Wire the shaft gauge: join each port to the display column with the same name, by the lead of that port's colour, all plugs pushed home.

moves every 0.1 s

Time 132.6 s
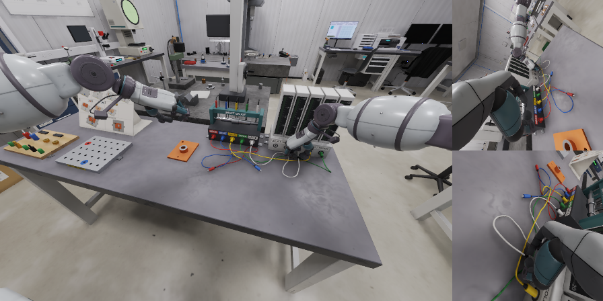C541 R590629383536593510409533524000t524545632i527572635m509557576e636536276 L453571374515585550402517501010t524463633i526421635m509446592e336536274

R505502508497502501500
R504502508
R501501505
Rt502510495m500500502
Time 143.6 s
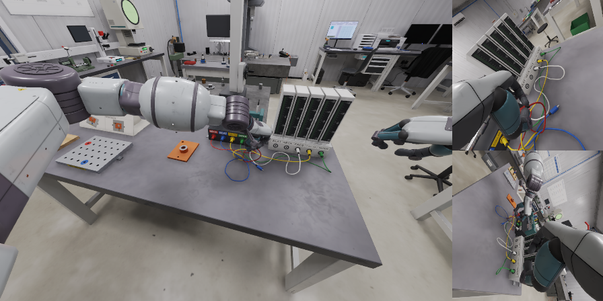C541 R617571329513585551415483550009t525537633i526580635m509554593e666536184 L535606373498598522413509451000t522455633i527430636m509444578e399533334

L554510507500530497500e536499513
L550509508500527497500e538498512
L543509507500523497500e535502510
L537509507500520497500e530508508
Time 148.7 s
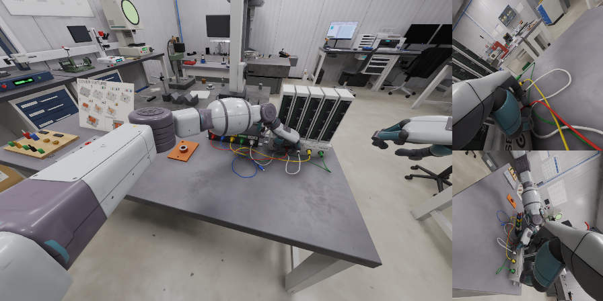C541 R617571329513585551415483550009t525537633i526580635m509554593e666536184 L578627393520597515405515527000t523456633i527430636m509444579e446562342

Li501499500
L498500501t501501500
L498499501t501501500i499499500
L498494504t501504500i499497499e499494501
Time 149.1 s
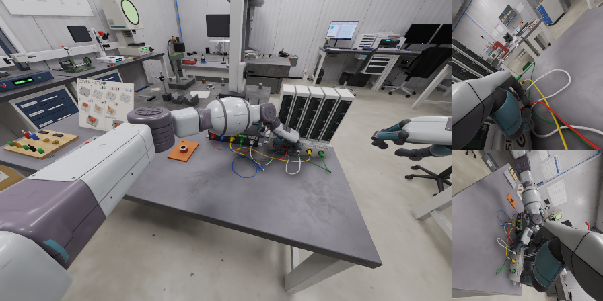C541 R617571329513585551415483550009t525537633i526580635m509554593e666536184 L577626393520597515405516527001t524458633i528428636m509444579e445562342

R499500501500501501500 L497485505t501508500i499492499m500501505e497489501
R493503504499505501500 L491469495502499499500t500506500i498491499m500502509e482478503
R486506507498509501500 L483456482505498499500t500502500i499495500m500501510e462467502
R480507509499512501500 L470453476510497498500i499500500m500500508e448459500
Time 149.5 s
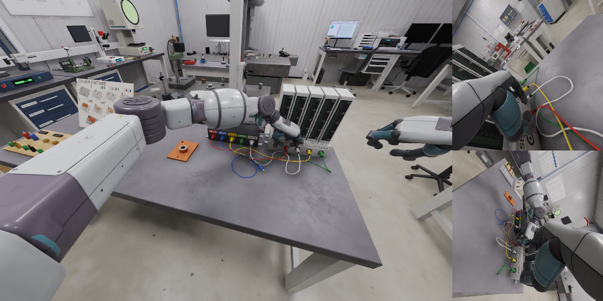C541 R615572330514586549418482554009t525537633i526580635m509554593e666535186 L574617392521596518405516526011t525464633i526420635m509446585e437552343

R477507510500513501500 L460456477514496497500m500500506e438455494
R477508510502513502500 L452463481517495497500i500501500e435455488
R478508511503514503500 L448471485518495497500
R479509510504513503500 L446478487518495497500
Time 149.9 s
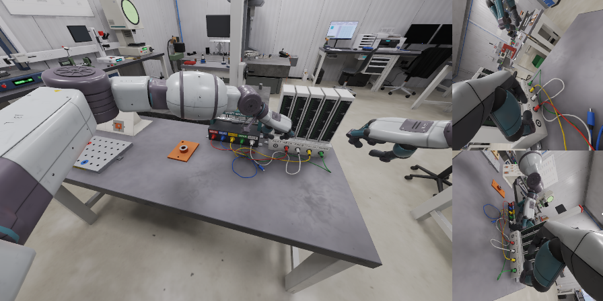C541 R605576335522586546433479571009t525537633i526580635m509554593e667533194 L554598384522587544403514522009t525463633i526421635m509446593e410534338

R479509510505513503500 L445481489517495498500
R478509511506513503500 L443482491516495499500
R476509512507514503500 L441483493514495499500
R474510513508516502500e496501540 L440484494511495499500
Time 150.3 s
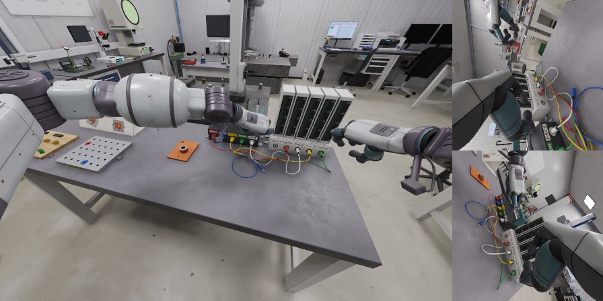C541 R596580340527583548449470581009t525537633i526580635m509554593e666534204 L529589380520573565402511518009t525463633i526421635m509446593e383536326

R471512514509518502500e494503550 L440484495508496499500
R467513516510520502500e488507566 L440485496504496499500
R464514519509522501500 L441485496499496500500e455491459
R464514520505523502500e473516587 L446487497495497500500e462487461
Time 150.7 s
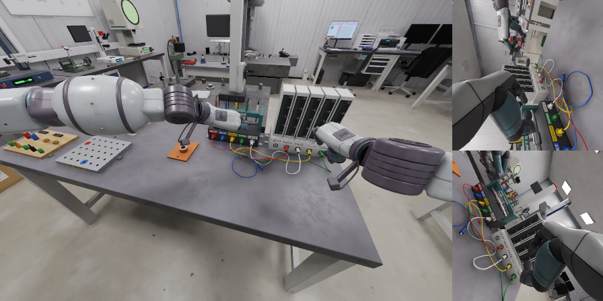C541 R583585347539578549475458587009t525537633i526580635m509554593e662536231 L502582377517568572401512512009t525463633i526421635m509446593e360535309

R465515520501523503500e464518587 L450487498493498500500
R466517520497523504500e456513585 L452489498491498500500
R465518522493524507500e452511579 L452487499489498499500
R464519523490526510500e448515572 L450486499488498499500
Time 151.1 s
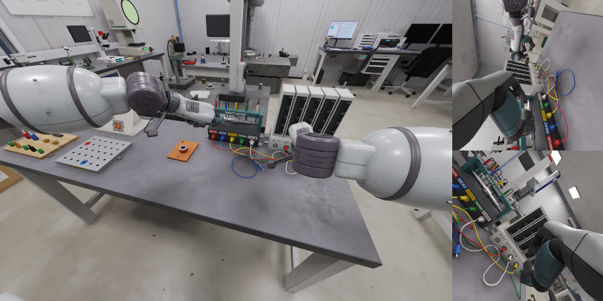C541 R568592355546583532510460591009t525537633i526580635m509554593e645543265 L480577376516576564401514508009t525463633i526421635m509446593e347533292

R464522523488526513500e448521561 L446483498487498499500
R465527523487526516500e450526550 L445483498487498499500
R467535521488525517500e454516541 L453488498491498499500
R469542520491524517500e460498534 L465495499495498499500
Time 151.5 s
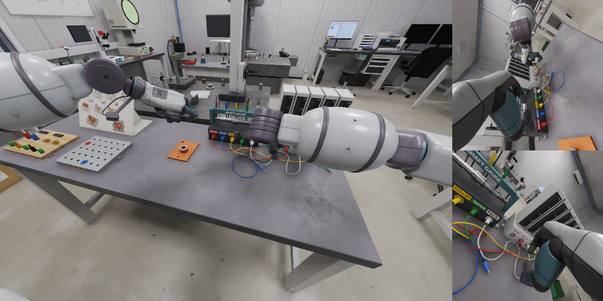C541 R552604363531595500551483584009t525537633i526580635m509554593e624551287 L458571374515584552401517502009t525463633i526421635m509446593e338535278

R474548517495521514500e466502526 L482499500
R480548513498516510500e475519516
R489538507499509506500 L501500501
R496522503500504502500
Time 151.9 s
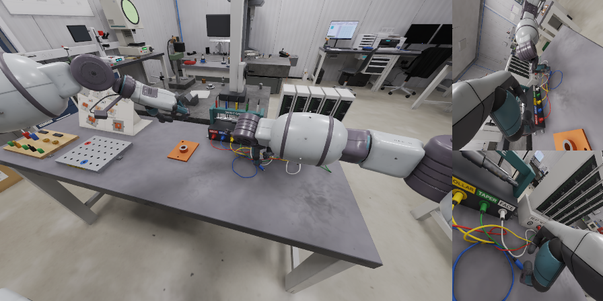C541 R543624368514598489572497569009t525537633i526580635m509554593e612556295 L453571373515585550402517501009t525463633i526421635m509446593e336536274

R499508500
hold
hold
hold
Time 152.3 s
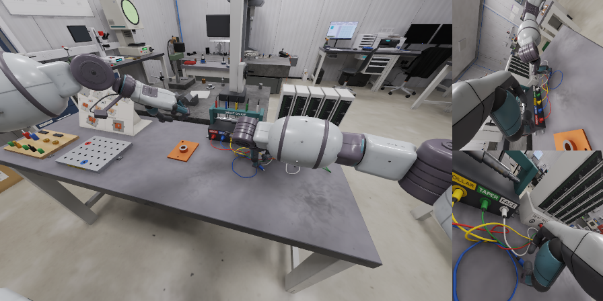C541 R542626369514598489573497568009t525537633i526580635m509554593e612558296 L453570374515585550401517501009t525463633i526421635m509446593e336536275

hold
R501501500
R505506496501499500500
R507511493
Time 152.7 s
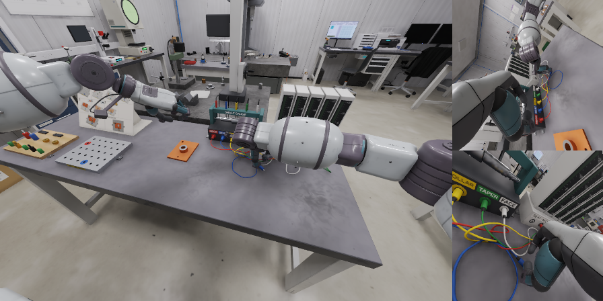C541 R542626368514598490573497569009t525537633i526580635m509554593e612559295 L453570374515585550401517501009t525463633i526421635m509446593e336536275

R506515494
R502515498
R500513500e499503500
R499509501
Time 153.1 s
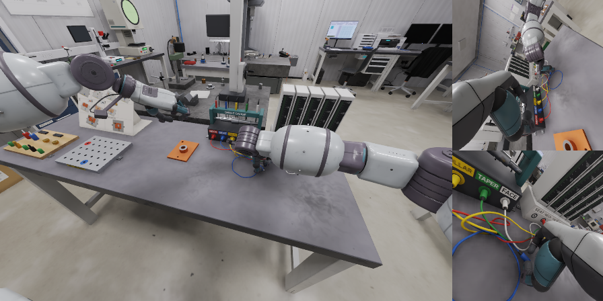C541 R544633366514599490572496569009t525537633i526580635m509554593e614562293 L453570374515585550401517501009t525463633i526421635m509446593e336536275

R498504503
R497501505
R496500507
R496501507
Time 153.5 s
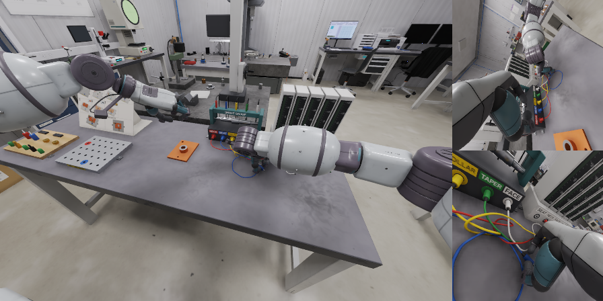C541 R543634368514598490572496569009t525537633i526580635m509554593e612562295 L453570374515585550401517501009t525463633i526421635m509446593e336536275

R497502505
R498502502
R499502500i500500501
Rt499500500
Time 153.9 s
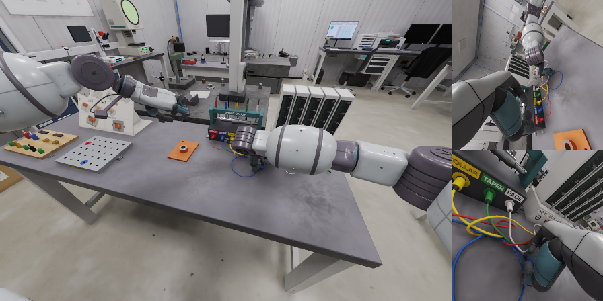C541 R543634370514599490572496569009t525537633i526579635m509554593e611562295 L453570374515585550401517501009t525463633i526421635m509446593e336536275

hold
hold
Rt500502500i500497500
Rt500504500i500495500
hold
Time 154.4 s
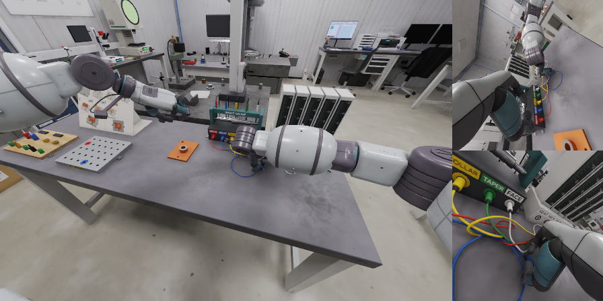C541 R543634370514599491572496569008t524538633i526579635m509554593e611562295 L453570374515585550401517501009t525463633i526421635m509446593e336536275

Rt500503500i500495500
Rt500503500i500495500
Ri501495500
Rt501503500i501495500
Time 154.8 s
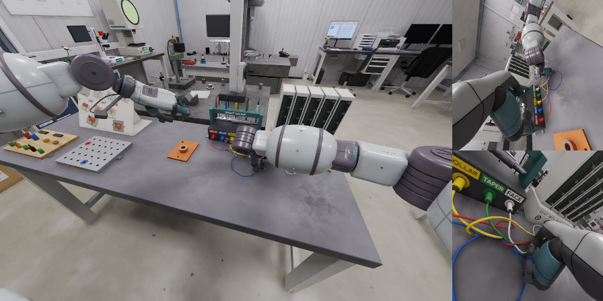C541 R543634370514599491572496569001t524542633i527573635m509554593e611562295 L453570374515585550401517501009t525463633i526421635m509446593e336536275

Rt501503498i501496498
Rt502513493i502487493m500500497
Rt503523487i504478486m500499496
Rt504525486i505476485
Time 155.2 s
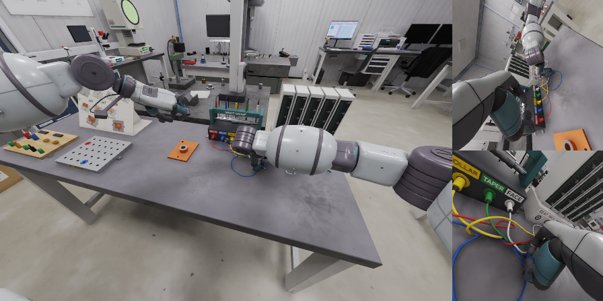C541 R543634370514599491572496569000t524545632i527572635m509554590e611562295 L453570374515585550401517501009t525463633i526421635m509446593e336536275

Rm500500496
Rm500500496
Ri505475484m500500496
Rm500500496
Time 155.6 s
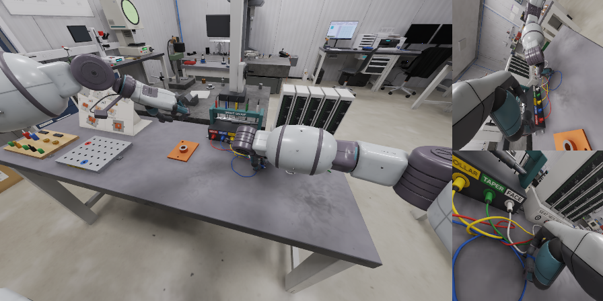C541 R543634370514599491572496569000t524546632i527572635m509554586e611562295 L453570374515585550401517501009t525463633i526421635m509446593e336536275

R499498500
R500491500500499500500t505524486m500500496
R501480500499493501500
R504467501498484501500t505525486i506475483m500501497e518475492
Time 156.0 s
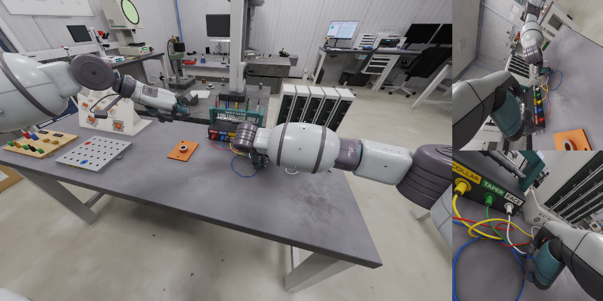C541 R542630370514599491569497572000t523546632i527571636m509554581e612560294 L453571374515585550401517501009t525463633i526421635m509446593e336536274

R507465503497476502500e526471486
R509472504495470503500e529476481
R510483505494466503500m500501499e530483478
R511489507494465502500e527487478
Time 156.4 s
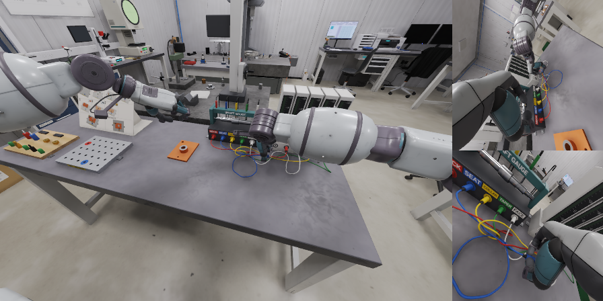C541 R546618372516598490533504594000t523546632i527572636m509555579e624549288 L453570374515585550402517501009t525463633i526421635m509446593e336536275

R511494507494465501500e524492479
R511496507494465501500e521493481
R511500506494465500500e516496485
R511500507495466500500e512496488
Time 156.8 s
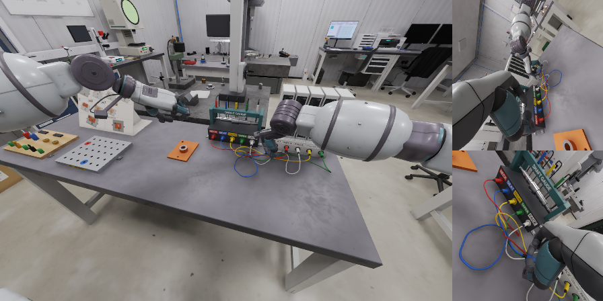C541 R551616375522597490482514597000t523546632i527572636m509556579e632546281 L453570374515585550401517501009t525463633i526421635m509446593e336536275

R511501507495467499500
R511503507495468498500
R511505507495469497500
R512506508496470497500
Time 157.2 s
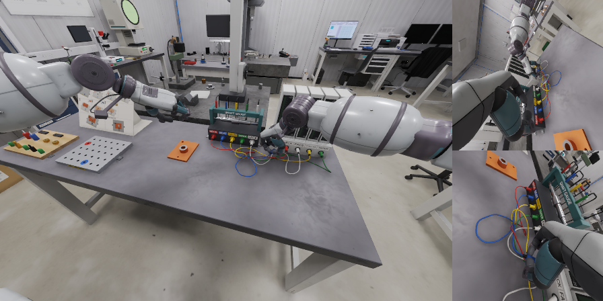C541 R555617377528596494443521580000t523546632i527572636m509556579e633546279 L453571374515585550401517501009t525463633i526421635m509446593e336536275

R512507509497470497500
R512510511497470496500e492504508
R512515516497472495500
R512521522498474495500
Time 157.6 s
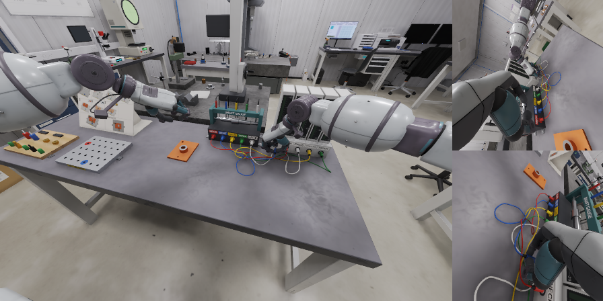C541 R561622384534594505414529542000t523546632i527572636m509556579e630548282 L453570374515585550401517501009t525463633i526421635m509446593e336536275

R510521524499481496500
R507515520500490498500
R503507512500496499500
R502502504
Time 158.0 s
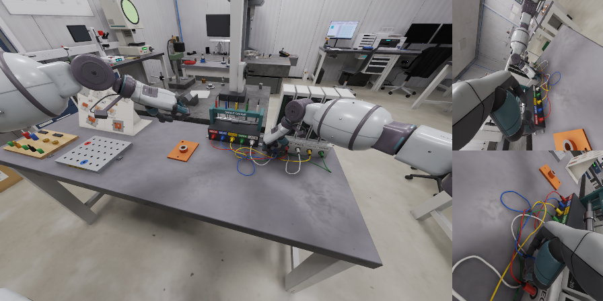C541 R564629392535593510408532524000t523546632i527572636m509556579e624553287 L453571374515585550401517501009t525463633i526421635m509446593e336536274

hold
hold
hold
R501501503505501500500
